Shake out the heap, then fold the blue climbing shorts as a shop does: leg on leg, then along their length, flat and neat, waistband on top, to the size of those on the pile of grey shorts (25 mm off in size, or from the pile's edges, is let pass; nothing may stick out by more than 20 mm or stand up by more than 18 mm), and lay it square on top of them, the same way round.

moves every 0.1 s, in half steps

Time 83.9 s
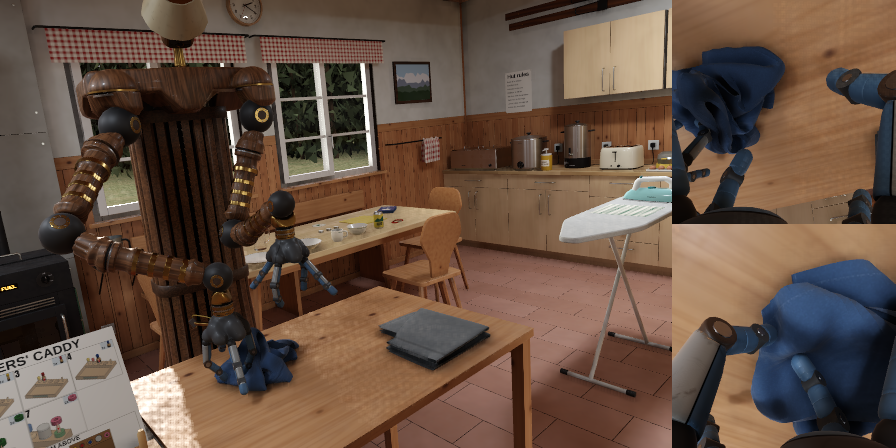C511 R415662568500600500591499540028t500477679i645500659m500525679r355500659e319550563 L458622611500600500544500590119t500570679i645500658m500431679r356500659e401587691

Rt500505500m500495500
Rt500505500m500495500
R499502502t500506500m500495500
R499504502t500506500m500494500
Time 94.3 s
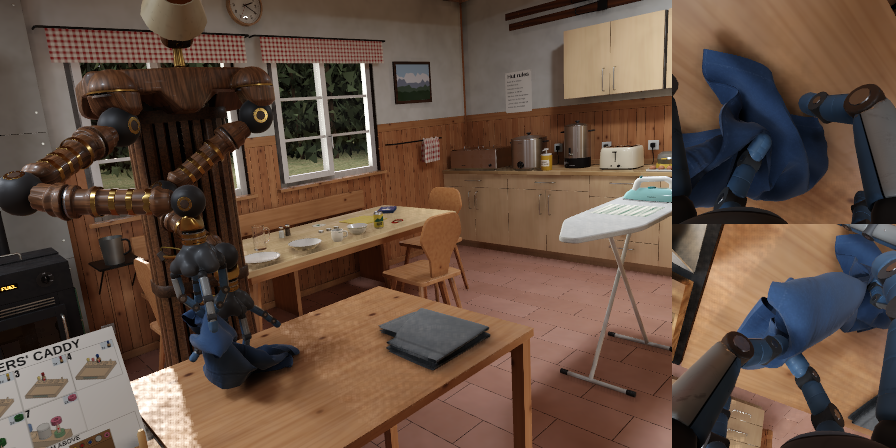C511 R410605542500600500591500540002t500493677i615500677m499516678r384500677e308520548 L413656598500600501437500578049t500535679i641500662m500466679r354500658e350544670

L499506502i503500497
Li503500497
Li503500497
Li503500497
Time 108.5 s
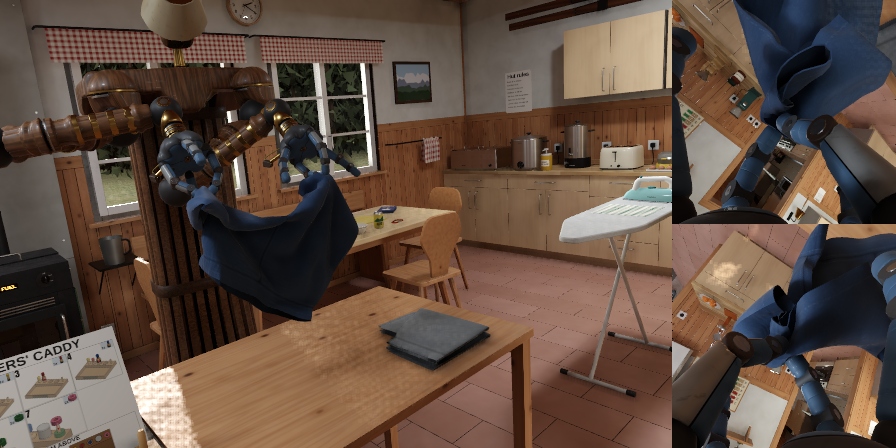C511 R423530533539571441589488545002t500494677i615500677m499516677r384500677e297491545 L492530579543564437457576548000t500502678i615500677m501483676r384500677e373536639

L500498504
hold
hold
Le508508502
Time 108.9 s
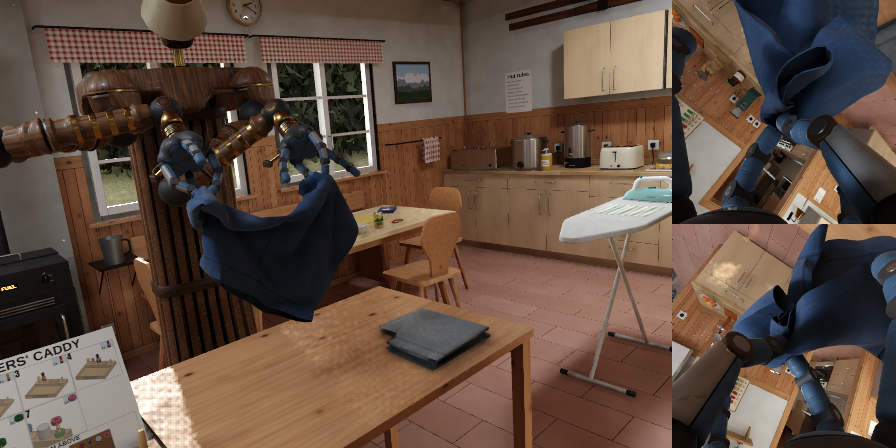C511 R423529533539571441589488545002t500494677i615500677m499516677r384500677e297491545 L492530579543564437457576548000t500502678i615500677m501483676r384500677e372536639

Le526532506
Le543556512
Le559574517
Le558566518
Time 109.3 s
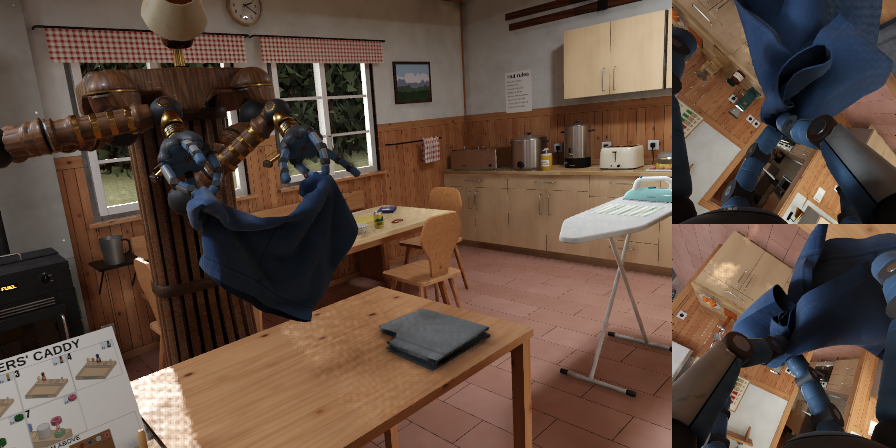C511 R423529533539571441589488545002t500494677i615500677m499516677r384500677e297491545 L492530579543564437457576548000t500502678i615500677m501483676r384500677e378544641

Le568572521
Le562560518
Le557548516
R498496504 Le574560522
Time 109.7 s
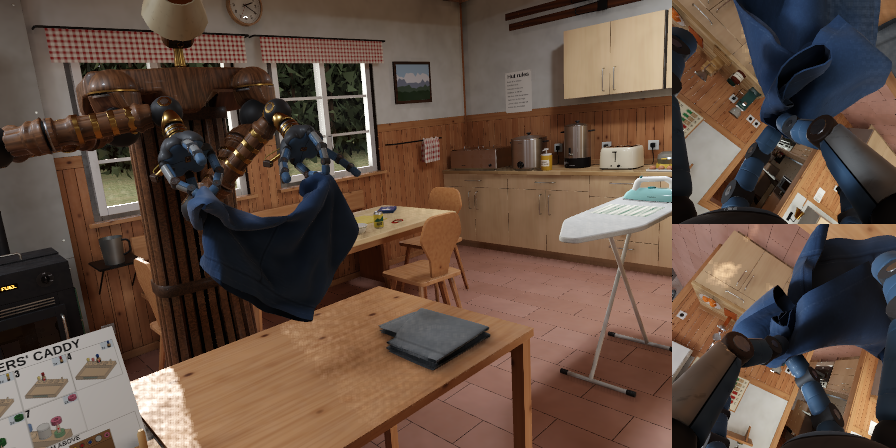C511 R423529533539571441589488545002t500494677i615500677m499516677r384500677e297491545 L492530579543565437457576548000t500502678i615500677m501483676r384500677e386553644

Le592574530
Le619594539
Le599570534
Le566538520
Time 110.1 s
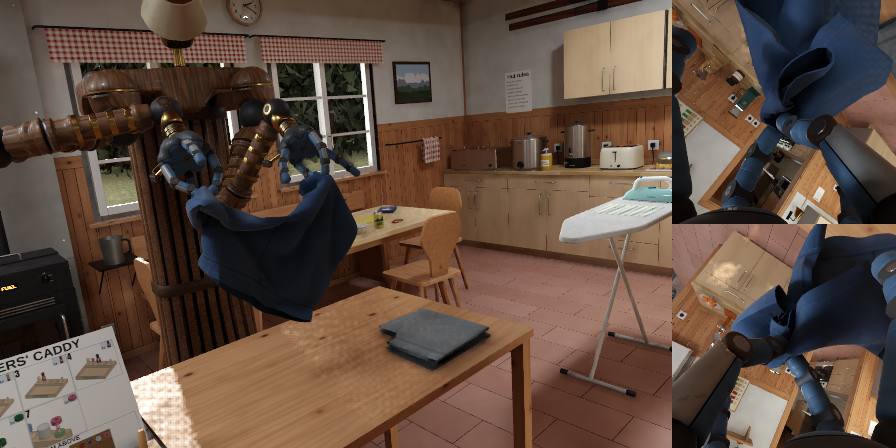C511 R423529533539571441589488545002t500494677i615500677m499516677r384500677e297491545 L492530579543565437457576548000t500502678i615500677m501483676r384500677e403566650

Le552526516
Le568534521
Le560526518
L503498504497502501500e550518515
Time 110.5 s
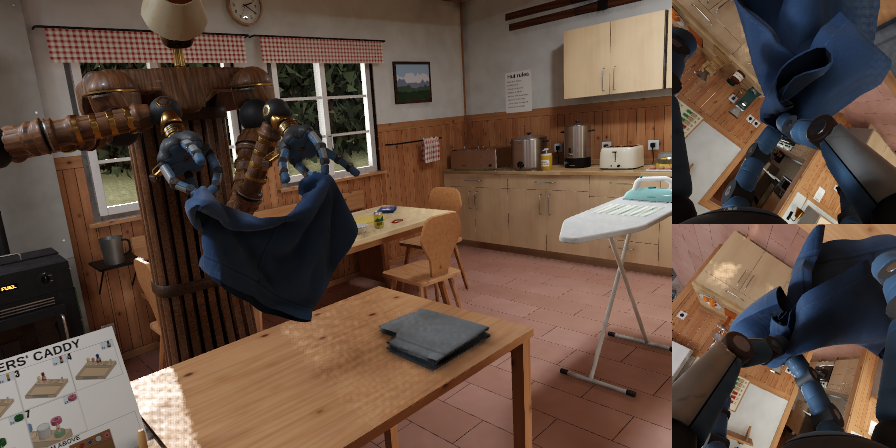C511 R423529533539571441589488545002t500494677i615500677m499516677r384500677e296491545 L491530579543565437457576548000t500502678i615500677m501483676r384500677e414572653

Le549516514
Le547516513
Le545514512
Le542510513
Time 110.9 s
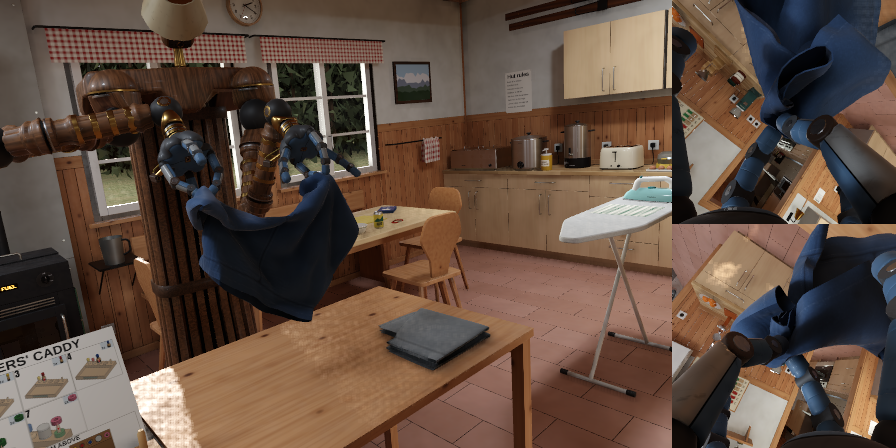C511 R423529533539571441589488545002t500494677i615500677m499516677r384500677e297491545 L492530579543565437457576548000t500502678i615500677m501483676r384500677e424576657

Le541508513
Le541508513
Le540508510
Le540506510
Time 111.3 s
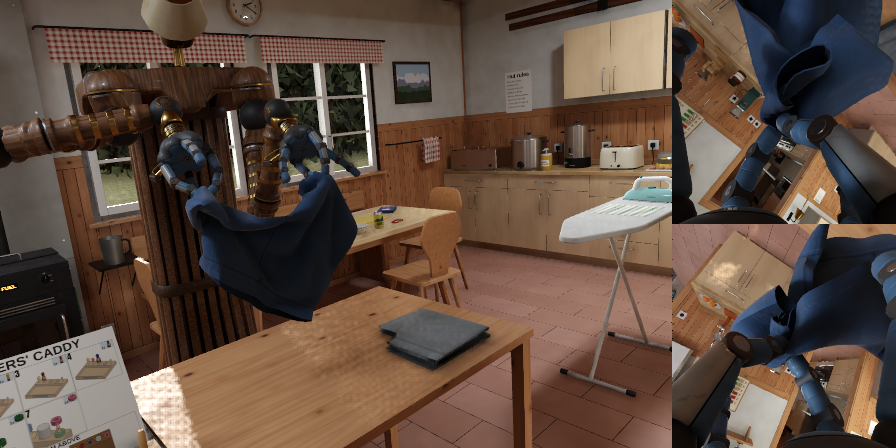C511 R423529533539571441589488545002t500494677i615500677m499516677r384500677e296491545 L492530579543564437457576548000t500502678i615500677m501483676r384500677e432578659

Le537504511
Le537502511
Le537502511
Le535502510
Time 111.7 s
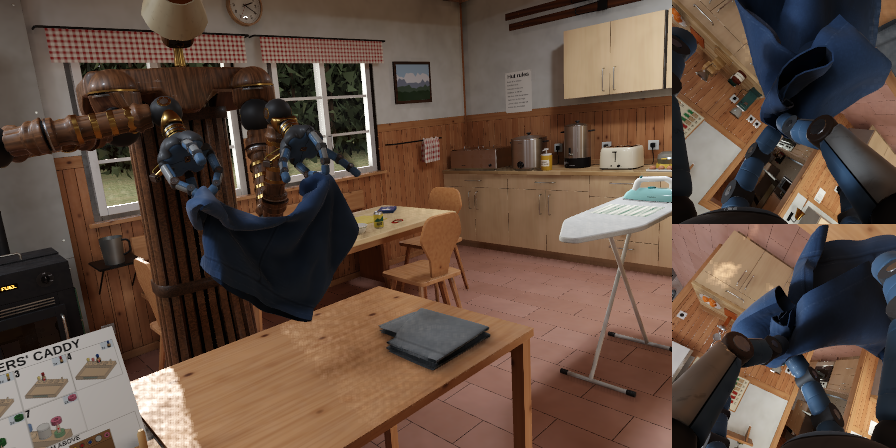C511 R423529533539571441589488545002t500494677i615500677m499516677r384500677e296491545 L492530579543564437457576548000t500502678i615500677m501483676r384500677e440579662

Le535500510
L500498504e535500510
Le531500508
hold
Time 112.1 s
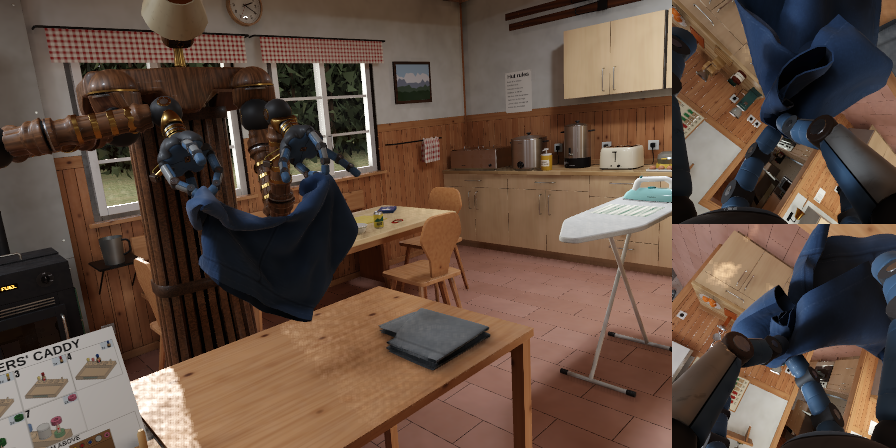C511 R423529533539571441589488545002t500494677i615500677m499516677r384500677e296491545 L492530579543564436457576548000t500502678i615500677m501483676r384500677e447579664

hold
L500498504
hold
hold
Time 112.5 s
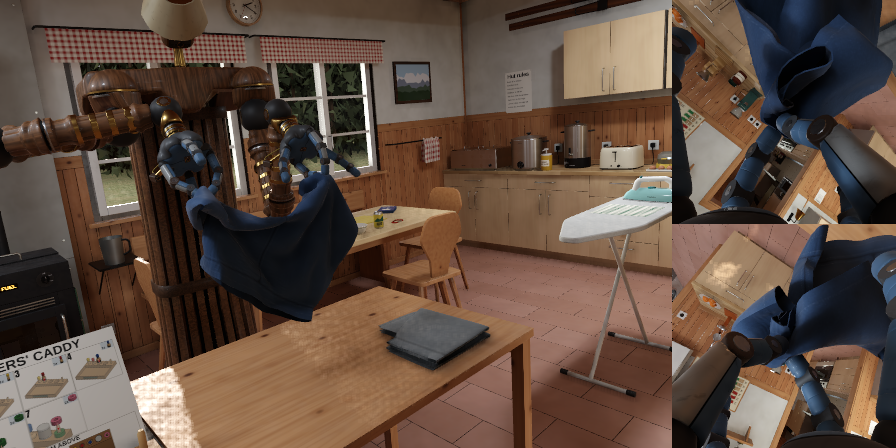C511 R423529533539571441589488545002t500494677i615500677m499516677r384500677e296491545 L492530579542564436457576548000t500502678i615500677m501483676r384500677e448579665

hold
hold
hold
hold
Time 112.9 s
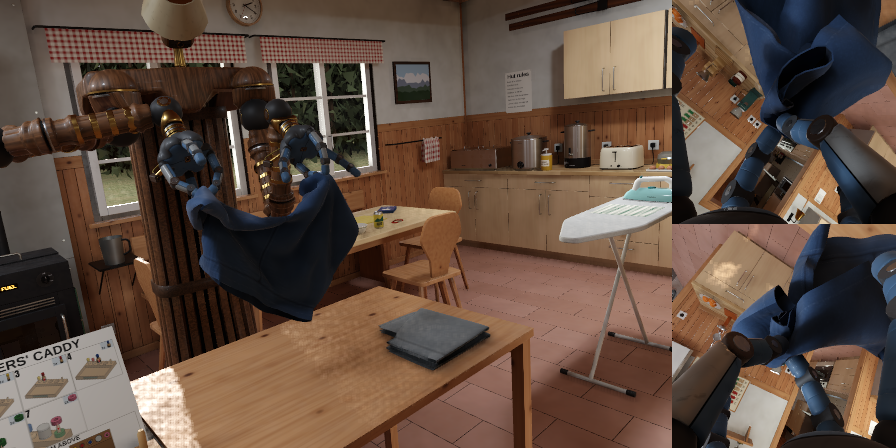C511 R423529533539571441589488545002t500494677i615500677m499516677r384500677e296491545 L492530579542564436457576548000t500502678i615500677m501483676r384500677e448579665

hold
hold
hold
hold
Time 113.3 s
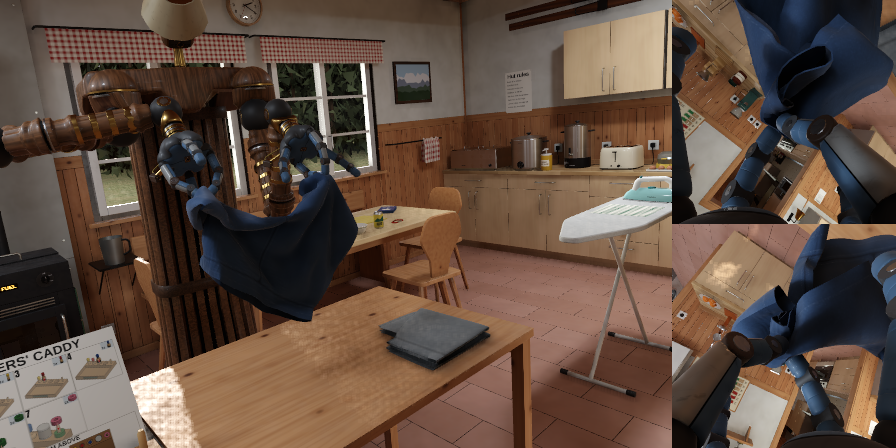C511 R423529533539571441589488545002t500494677i615500677m499516677r384500677e296491545 L492530579542564436457576548000t500502678i615500677m501483676r384500677e448579665

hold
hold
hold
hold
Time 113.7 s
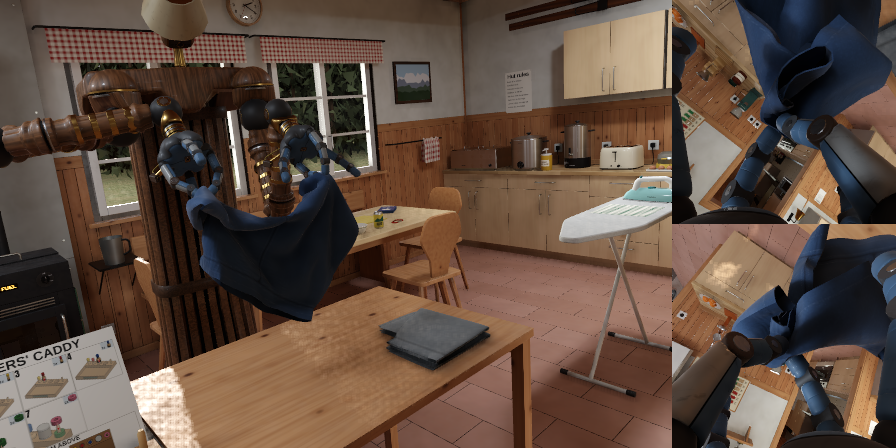C511 R423529533539571441589488545002t500494677i615500677m499516677r384500677e296491545 L492530579542564436457576548000t500502678i615500677m501483676r384500677e448579665

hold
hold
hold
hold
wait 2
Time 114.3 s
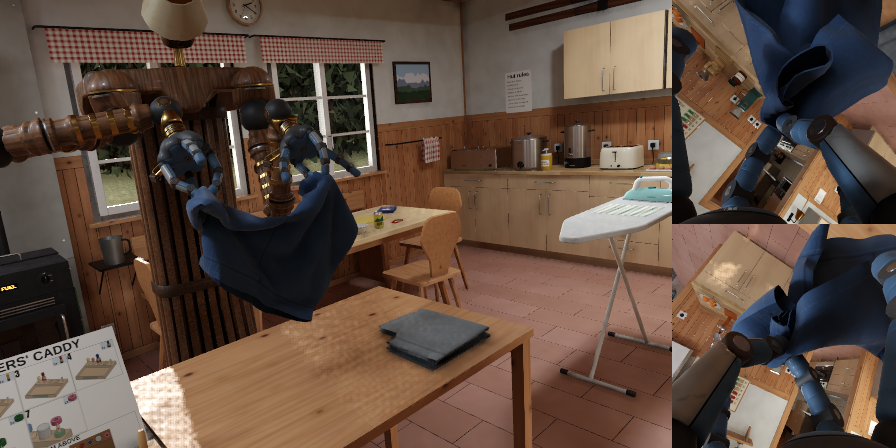C511 R423529533539571441589488545002t500494677i615500677m499516677r384500677e296491545 L492530579542564436457576548000t500502678i615500677m501483676r384500677e448579665

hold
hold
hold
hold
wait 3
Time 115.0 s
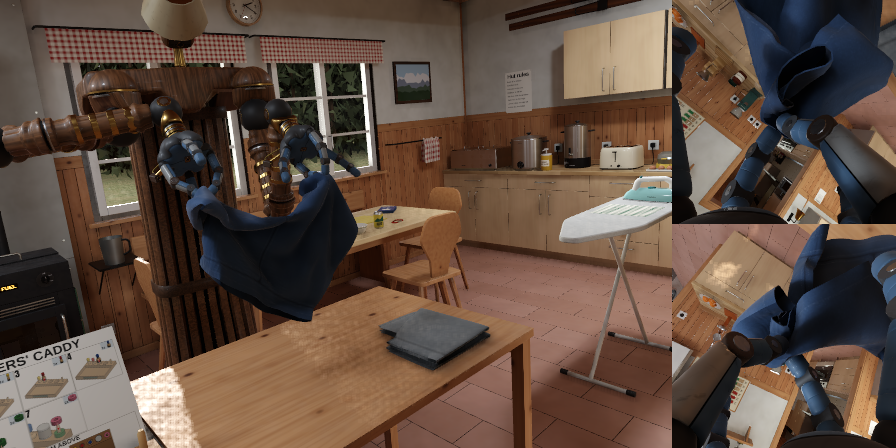C511 R423529533539571441589488545002t500494677i615500677m499516677r384500677e296491545 L492530579542564436457576548000t500502678i615500677m501483676r384500677e448579665

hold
Le482496491
Le467496486
Le465496486
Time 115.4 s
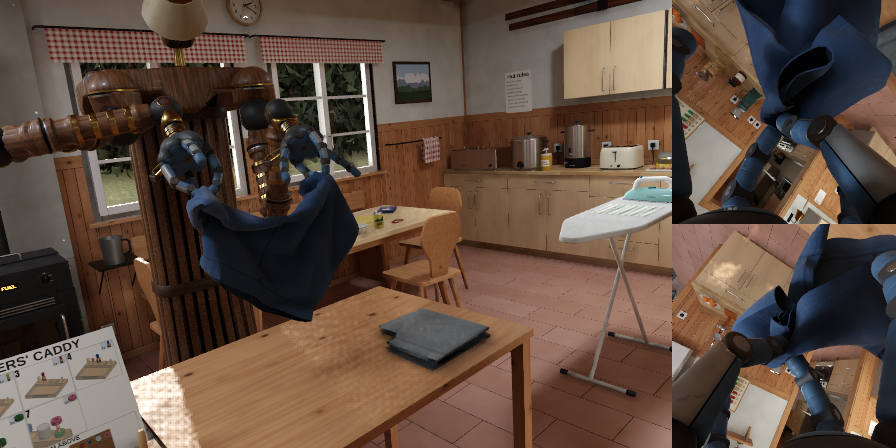C511 R423529533539571441589488545002t500494677i615500677m499516677r384500677e296491545 L492530579542564436457576548000t500502678i615500677m501483676r384500677e444579663

Le467496486
Le467494486
Le466492488
Le464492487
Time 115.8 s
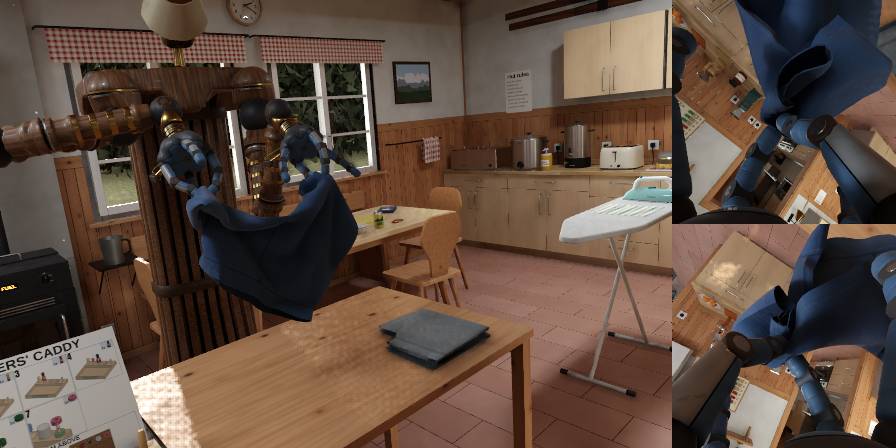C511 R423529532539571441589488545002t500494677i615500677m499516677r384500677e296491545 L492530579542564436457576548000t500502678i615500677m501483676r384500677e436578661

Le464492487
Le463490485
Le461488484
Le461488484
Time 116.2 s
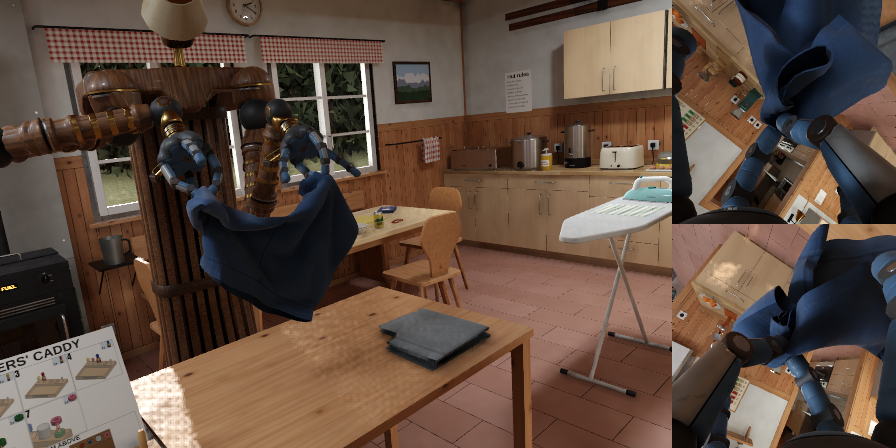C511 R423529533539571441589488545002t500494677i615500677m499516677r384500677e296491545 L492530579542564436457576548000t500502678i615500677m501483676r384500677e428577658

Le461486484
Le459484483
Le459482485
Le443476480
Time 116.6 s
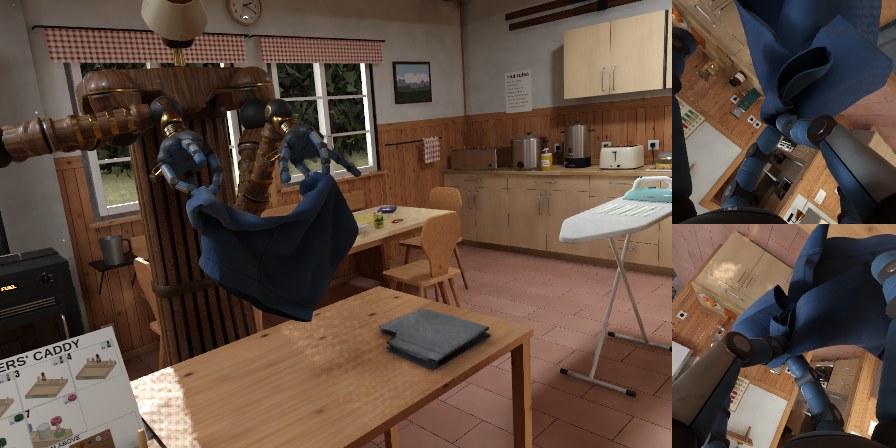C511 R423529533539571441589488545002t500494677i615500677m499516677r384500677e296491545 L492530579542564436457576548000t500502678i615500677m501483676r384500677e420574655

Le448476480
L500496504501498498500e454478480
L500498504e453474482
Le450472483
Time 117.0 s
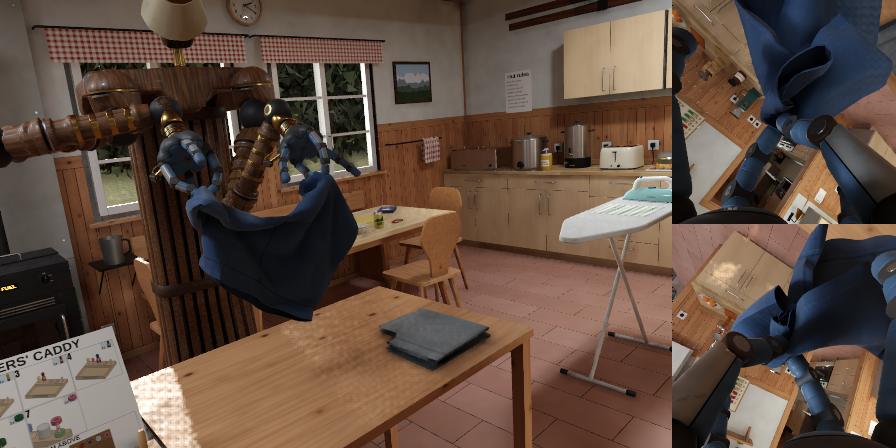C511 R423529532539571441589488545002t500494677i615500677m499516677r384500677e296491545 L492530579543564436457576548000t500502678i615500677m501483676r384500677e409569652

Le449468480
Le451466481
Le449462480
Le453462482
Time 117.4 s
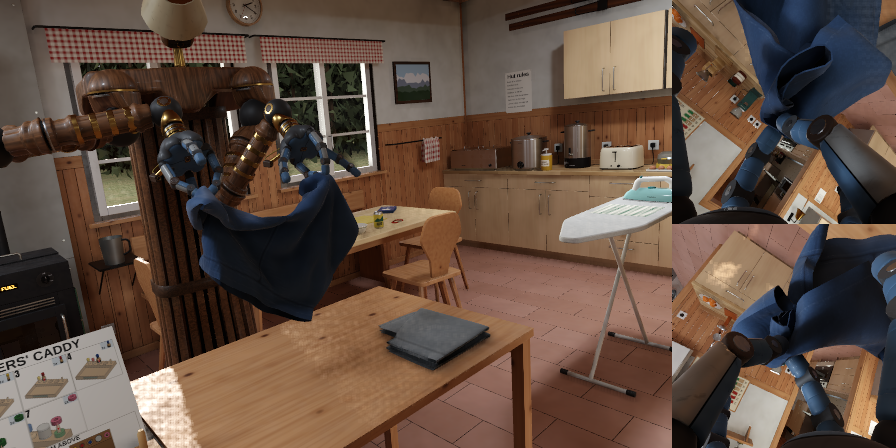C511 R423529533539571441589488545002t500494677i615500677m499516677r384500677e297491545 L492530579542564436457576548000t500502678i615500677m501483676r384500677e397562648

hold
hold
hold
L502498505500500500500
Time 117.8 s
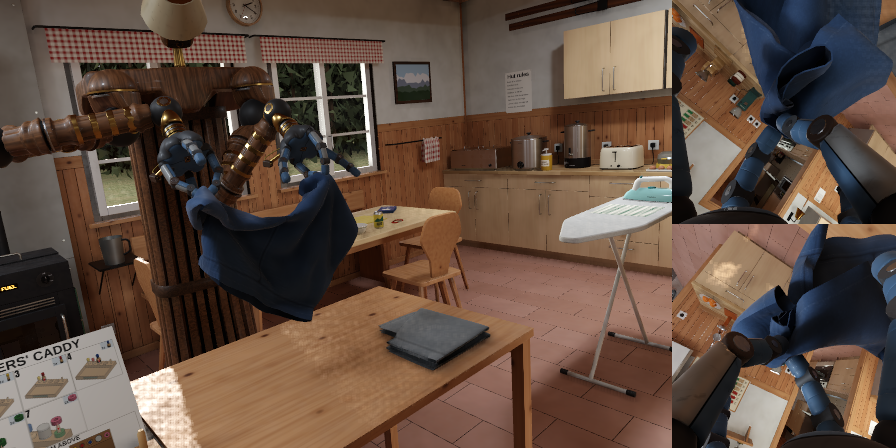C511 R423529533539571441589488545002t500494677i615500677m499516677r384500677e297491545 L492530579543565437457576548000t500502678i615500677m501483676r384500677e394560647

hold
hold
hold
hold
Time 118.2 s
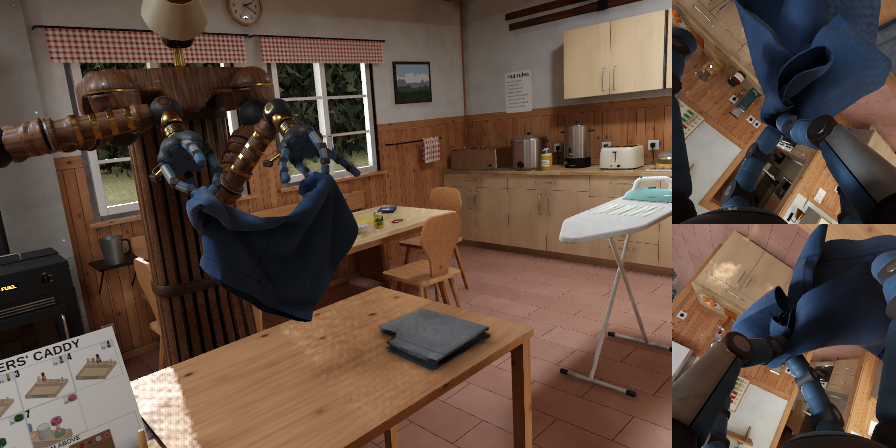C511 R423529533539571441589488545002t500494677i615500677m499516677r384500677e297491545 L492530579543565437457576548000t500502678i615500677m501483676r384500677e394560647

hold
hold
hold
hold
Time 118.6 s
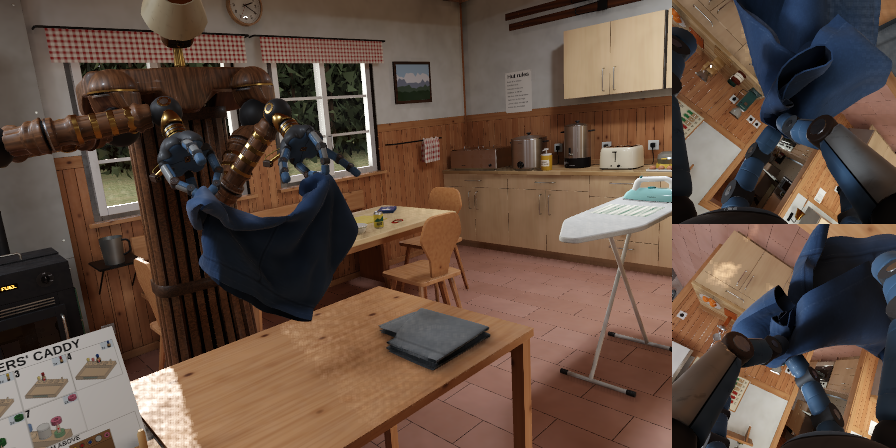C511 R423529533539571441589488545002t500494677i615500677m499516677r384500677e297491545 L492530579543565437457576548000t500502678i615500677m501483676r384500677e394560647

hold
hold
hold
hold
hold
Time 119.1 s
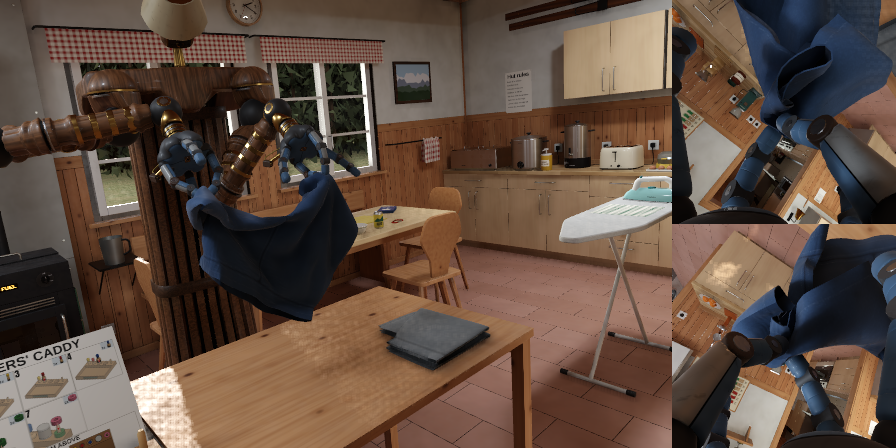C511 R423529533539571441589488545002t500494677i615500677m499516677r384500677e297491545 L492530579543565437457576548000t500502678i615500677m501483676r384500677e394560647

hold
hold
hold
hold
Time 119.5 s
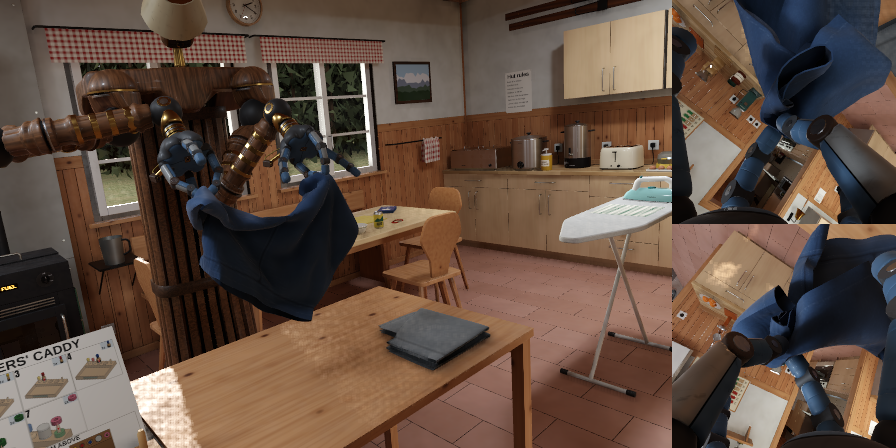C511 R423529533539571441589488545002t500494677i615500677m499516677r384500677e297491545 L492530579543565437457576548000t500502678i615500677m501483676r384500677e394560647

hold
hold
R497506512502500501500 L497508512502500501500
R491516520505500503500 L493520519505500504500
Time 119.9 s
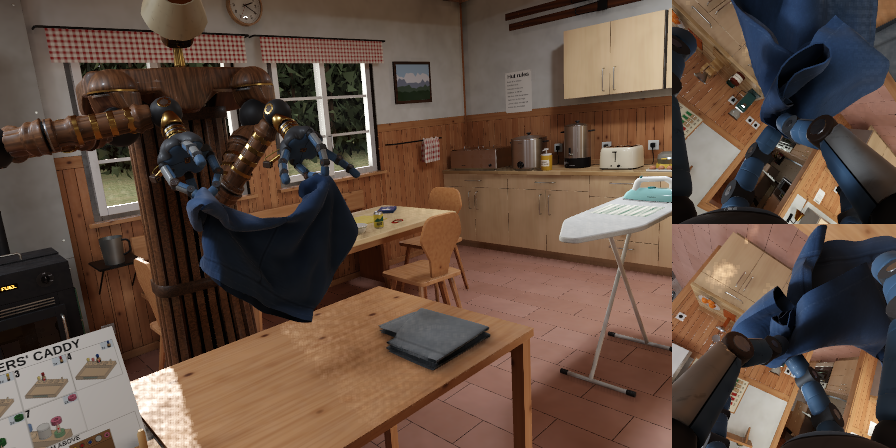C511 R422531534539572442589488544002t500494677i615500677m499516677r384500677e296491545 L491532580542566438456575549000t500502678i615500677m501483676r384500677e394560647

R484528528508500506500 L489530528508500506500
R482536533510500507500 L486536533510500507500e492510516
R481540535512500508500 L485542537512500508500e493512519
R481542535512500508500 L484544534512500508500e497516521
